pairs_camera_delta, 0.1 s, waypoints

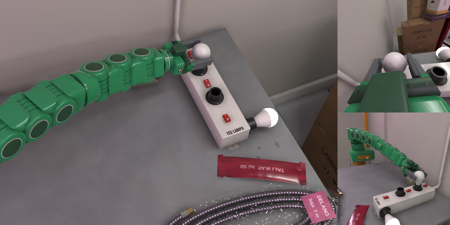R 104 -189 1626, 86 -24 44, 45 76 -46, 72. Camera 2169, 3 -53 -84

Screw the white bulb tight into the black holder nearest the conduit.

position x=+0 y=-1 z=+0 rotation rx=+1.0 ry=-10.1 rz=-16.2
